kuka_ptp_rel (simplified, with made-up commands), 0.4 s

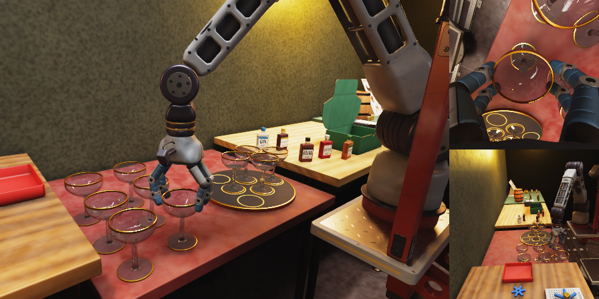R joints -54 30 110 0 40 20, 604 421 118, -1 -1 -100, 82 57 -1, 74, tips 18 -47 147, 18 43 146, -18 43 146, -18 -47 147. Torso joints 348. Camera 100 741 412, 72 -63 -28, -65 -76 5

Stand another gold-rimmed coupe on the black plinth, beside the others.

PTP_REL {A1 4.89, A2 -7.74, A3 5.98, A4 -0.05, A5 1.79, A6 -7.84}
GRIP(59.1)
